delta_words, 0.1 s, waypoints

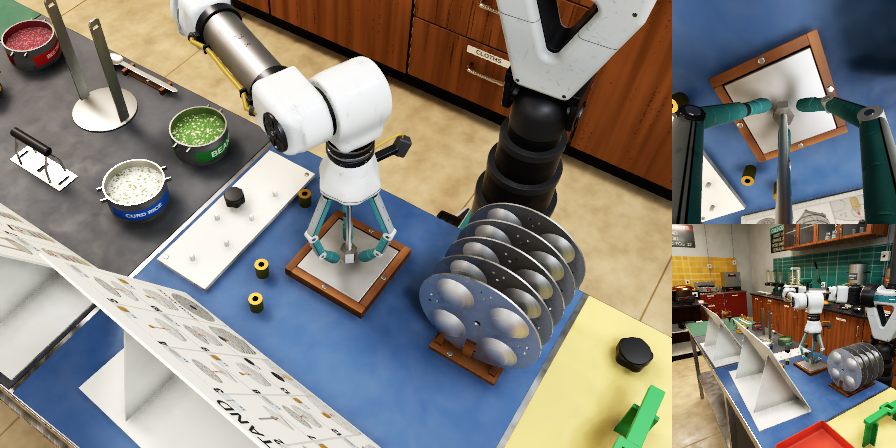R 17 836 607, 1 100 0, 4 0 -100, 33, tips 0 -23 200, 20 11 199, -19 12 200. Base. Camera 879, 0 79 62, 100 0 0

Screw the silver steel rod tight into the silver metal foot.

R down 2 away 1 ccw 6 close 14t500509500i493496500m508495500
